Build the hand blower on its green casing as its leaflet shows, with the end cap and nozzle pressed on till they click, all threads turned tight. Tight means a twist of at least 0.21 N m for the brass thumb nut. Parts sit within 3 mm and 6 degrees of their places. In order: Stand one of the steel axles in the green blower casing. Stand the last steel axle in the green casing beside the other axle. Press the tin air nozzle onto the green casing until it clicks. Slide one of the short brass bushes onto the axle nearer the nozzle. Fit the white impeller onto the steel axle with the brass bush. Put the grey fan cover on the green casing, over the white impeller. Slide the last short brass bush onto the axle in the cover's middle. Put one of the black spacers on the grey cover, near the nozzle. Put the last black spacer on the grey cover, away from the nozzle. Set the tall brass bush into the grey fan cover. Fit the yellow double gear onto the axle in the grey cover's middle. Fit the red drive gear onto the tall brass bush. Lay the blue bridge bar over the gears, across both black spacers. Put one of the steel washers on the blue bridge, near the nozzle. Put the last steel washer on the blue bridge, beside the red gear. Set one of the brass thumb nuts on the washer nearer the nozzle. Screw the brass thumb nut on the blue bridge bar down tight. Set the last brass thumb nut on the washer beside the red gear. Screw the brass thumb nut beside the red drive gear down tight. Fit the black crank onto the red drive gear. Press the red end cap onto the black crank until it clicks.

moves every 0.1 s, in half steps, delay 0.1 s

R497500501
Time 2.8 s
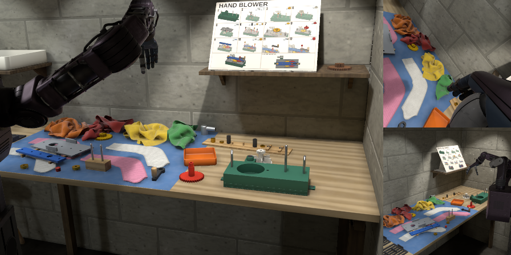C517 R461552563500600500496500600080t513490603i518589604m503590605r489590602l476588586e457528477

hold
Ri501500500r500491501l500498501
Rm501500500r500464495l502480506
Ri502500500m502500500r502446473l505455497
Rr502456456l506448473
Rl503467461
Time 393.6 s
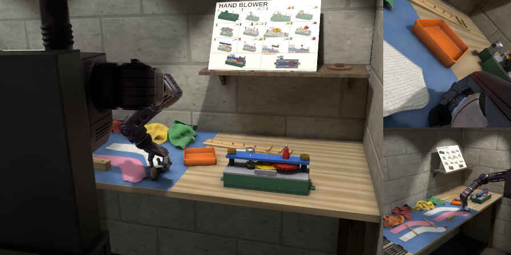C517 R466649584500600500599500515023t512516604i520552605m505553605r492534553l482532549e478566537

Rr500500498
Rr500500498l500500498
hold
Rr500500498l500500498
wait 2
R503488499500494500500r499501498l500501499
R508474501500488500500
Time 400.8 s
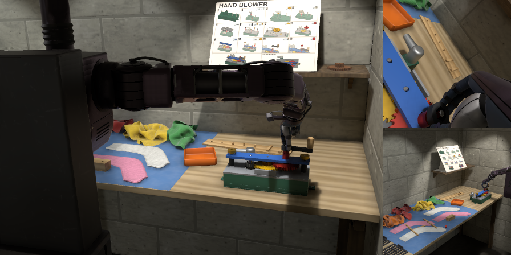C517 R574616548509600501501499600021t514518604i519553605m505550605r492536547l482535543e545549468

R496502501t501520495i499484494m500497498
R496500499500498500500t501516496i499486495m500498499
hold
hold
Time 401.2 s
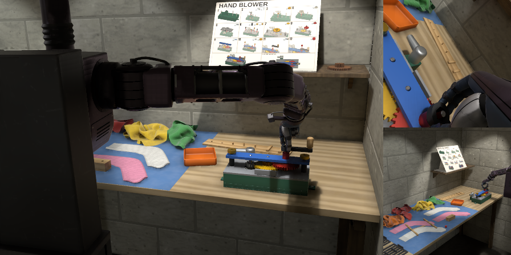C517 R574617548508600501498499600021t513518604i520553605m505550605r492536547l482535543e545550469

R498506499t502517496
R498514499
R498512499t502518496m500497499
Ri498485495
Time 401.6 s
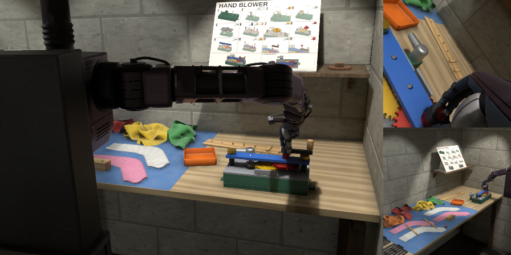C517 R574619548508600501498499600021t513518604i520553605m505550605r492536547l482535543e545550469

Rt502519496
Rt502520494i497484494m500496498
Rt502516497i497488496m500497499
Rt501505499i499496499m500499500
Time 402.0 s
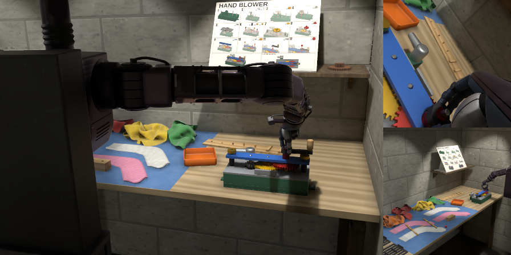C517 R574619548508600501498499600021t512518604i521553605m505550605r492536547l482535543e545551470

Rt501499500i500501500m500501500
Rt501497500i500503500m500503500
Rt501495500i500505500m500506500
Rt500496500i500509500m500512500r500498502l500500502
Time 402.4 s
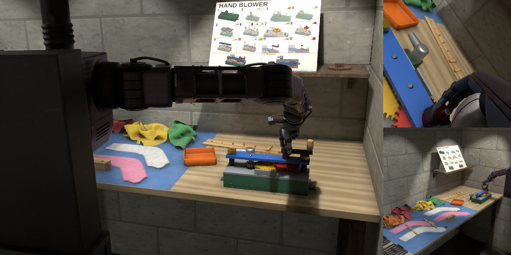C517 R574619548508600501498499600026t513515604i521555606m505552605r492536547l482535543e545551470

Rt500499500i499507500m500509500r500499503l500499503
Rt500504500i499503500m500505500r500498506l501498505
hold
Rr500500502l500500503
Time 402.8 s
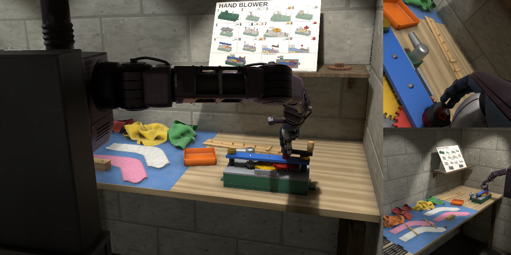C517 R574619548508600501498499600035t513514604i520562606m505562605r492534552l482533547e545551470

Rr500500502l500500501
Rl500500502
hold
Rr500500502
hold
R496486501t500504499i500497499m500499500r500500501
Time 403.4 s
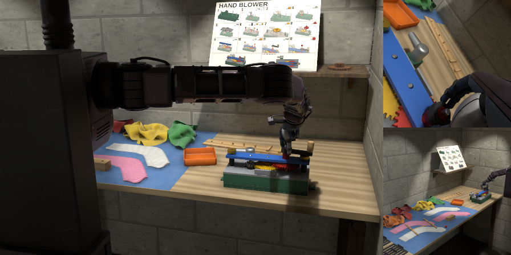C517 R574619548508600501498499600033t513516605i520562606m505562605r492534555l482533550e545551470

R496466501t500508499i500495499m500497500r500500499l500500499
R490456503t501514498i499493499m500495499r500500497l501500498
R478460507500504500500t501513497m500494498
R454472515t499495501i500504501m500502501r500500501l500500501
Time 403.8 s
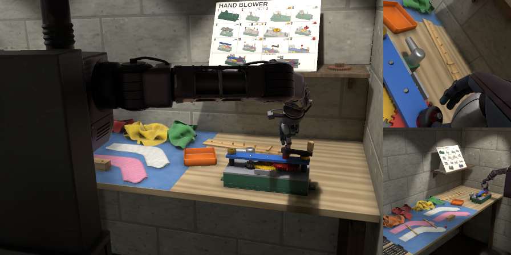C517 R573614548508600501498499600022t513523604i520557605m505559605r492534554l482533549e545549468

R429484526500504500500
R413492530500506500500t499490502
R404498536500506500500m500501500
R401504539500508500500
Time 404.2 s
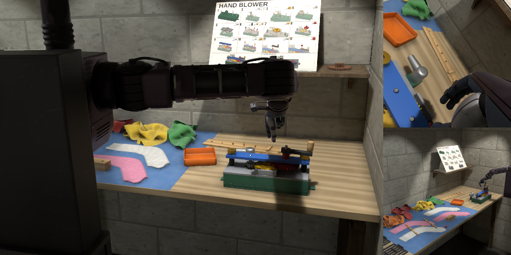C517 R560610553509600501501499600028t512519604i520560606m505561606r492534555l482533550e545547467

R401508539500510500500
R404512538500512500500
R404516538500516500500
R404520538499520502500
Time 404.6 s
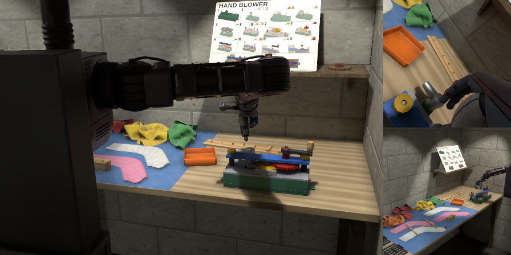C517 R539612562509600500508500600030t513518604i520561606m505560605r492534555l482533550e544547476

R404522538502524501500
R404524536502528501500
R403528533500532500500e458492600
R408530531500532500500e450488599
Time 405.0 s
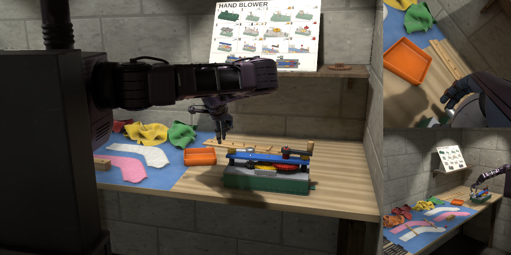C517 R521616569509600499523499597030t513518604i520561606m505560605r492534555l482533550e540550491

R411528530500532500500
R419526524500528500500
R438516518500520500500
R462506512502510501500
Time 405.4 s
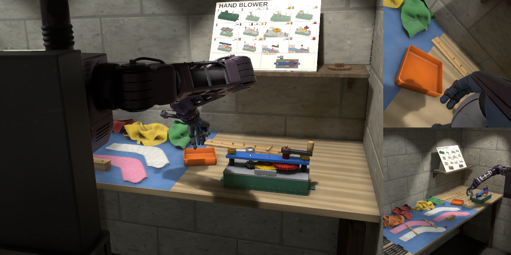C517 R500623576508600496547500588030t513518604i520561606m505560605r492534555l482533550e528552511

R482502502
hold
hold
hold
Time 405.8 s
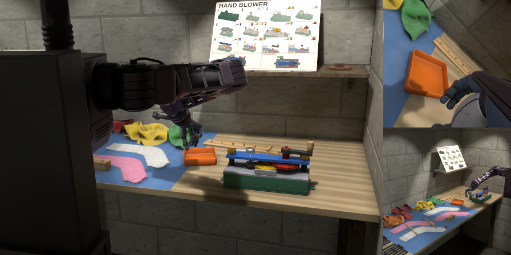C517 R495624578508600497551499586030t513518604i520561606m505560605r492534555l482533550e524553515

B500501503
B501503513
B502505527
B502508541
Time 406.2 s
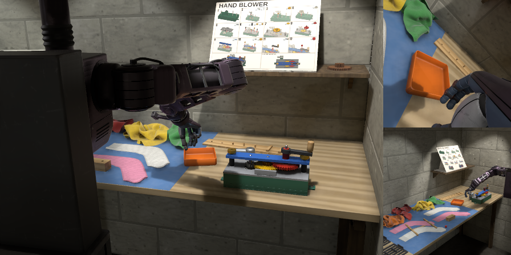C517 R493624579507600497550499587030t513518604i520561606m505560605r492534555l482533550e523553517

B502511553
B503512562
B504513568
B504515571
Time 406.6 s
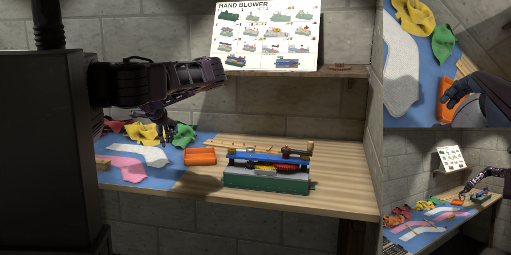C517 R469624590508600498536499593030t513518604i520561606m505560605r492534555l482533550e508553533

B503515572
B503514571
B503513566
B503511555
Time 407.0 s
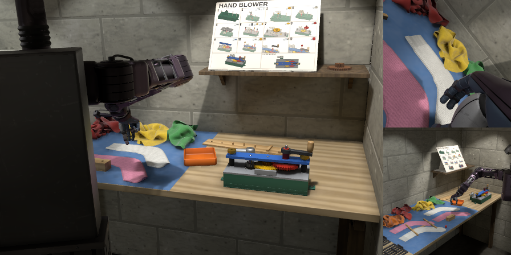C517 R432624599508600500515499599030t513518604i520561606m505560605r492534555l482533550e483553552

B503509546
B502507533
B501504519
hold
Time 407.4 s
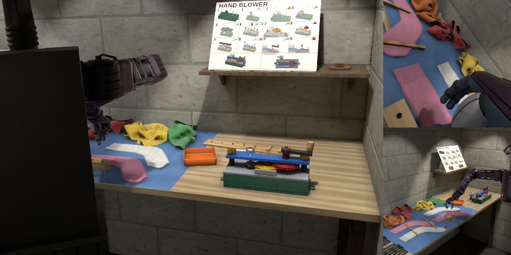C517 R408624601508600501500499600030t513518604i520561606m505560605r492534555l482533550e465553562

R501498498
hold
hold
hold
